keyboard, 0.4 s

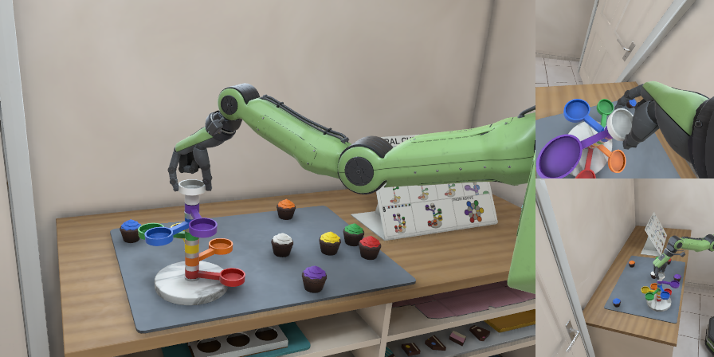R -145 413 1096, 0 100 0, -88 0 48, 25, tips -5 18 125, 36 71 125, 6 44 70, -10 41 62. Base. Camera 671, 2 34 94, 100 -5 0

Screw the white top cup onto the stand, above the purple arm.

> x9 thumb 7 -2 -2 index -7 2 -1
